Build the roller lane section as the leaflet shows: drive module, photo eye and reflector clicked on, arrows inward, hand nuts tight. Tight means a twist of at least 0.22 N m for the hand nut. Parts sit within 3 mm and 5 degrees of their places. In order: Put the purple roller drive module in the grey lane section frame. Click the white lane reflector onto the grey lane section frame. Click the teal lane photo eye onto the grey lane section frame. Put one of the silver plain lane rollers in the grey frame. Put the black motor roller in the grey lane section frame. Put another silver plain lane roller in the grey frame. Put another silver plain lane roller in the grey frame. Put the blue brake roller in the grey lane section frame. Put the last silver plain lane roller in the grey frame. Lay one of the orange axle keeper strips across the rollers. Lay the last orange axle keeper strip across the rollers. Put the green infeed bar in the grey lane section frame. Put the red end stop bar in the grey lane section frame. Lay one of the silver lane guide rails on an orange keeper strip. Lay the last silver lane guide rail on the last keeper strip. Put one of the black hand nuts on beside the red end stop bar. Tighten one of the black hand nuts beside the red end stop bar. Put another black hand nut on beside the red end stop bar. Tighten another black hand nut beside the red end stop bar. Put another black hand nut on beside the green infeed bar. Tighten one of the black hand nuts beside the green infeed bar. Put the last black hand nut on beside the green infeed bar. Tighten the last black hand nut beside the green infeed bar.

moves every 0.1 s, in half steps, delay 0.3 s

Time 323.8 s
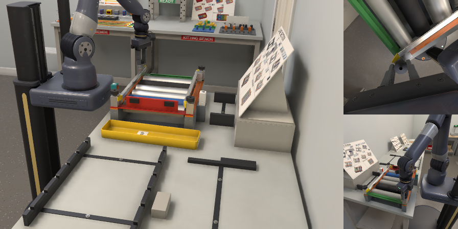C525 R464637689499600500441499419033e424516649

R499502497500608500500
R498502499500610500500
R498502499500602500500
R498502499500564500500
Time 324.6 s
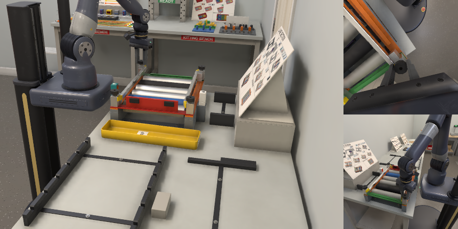C525 R463637689499600500413500550033e424515649

R501500498500470500506
R500498500500438500500
R500498500500408500500
R499498497500394500500
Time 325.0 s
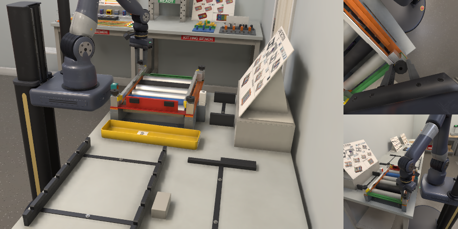C525 R463637689500600500414500552037e424515649

R499498497500392500500
R499498497500392500500
R501500498502392501500
R501500498502392501500
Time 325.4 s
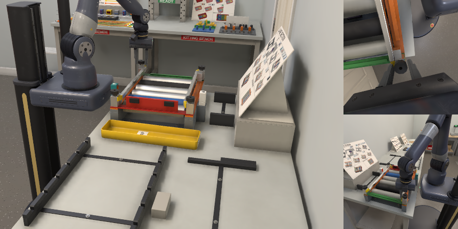C525 R463637690499600499400499494039e424516649

R499500497500392500500
R499498497501394498500
R498498499500394500500
R499498497500392500500
